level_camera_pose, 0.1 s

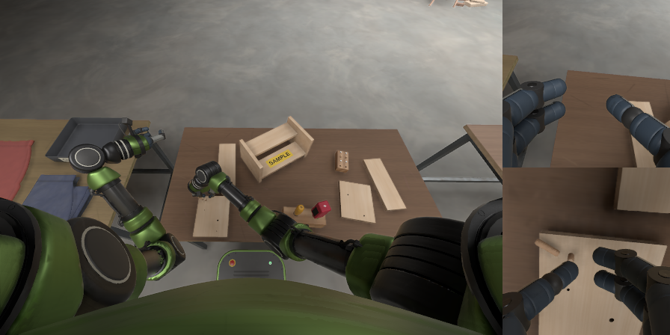R -215 831 327, 6 100 7, 98 -7 20, 13, tips 0 -16 146, 12 14 147, -12 14 147. L -367 528 455, 0 51 86, 100 0 0, 35, tips 0 27 146, 12 -26 147, -12 -26 147. Base. Head 0 60. Camera 909, 0 87 50, 100 0 0
R446708332506600507598493520013t500500500i500500500m500500500 L408632364500551586600500500035t500500500i500500500m500500500 B500500500 E500500

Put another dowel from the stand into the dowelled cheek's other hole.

L408632365500551586600500500036 B526498498 E499500
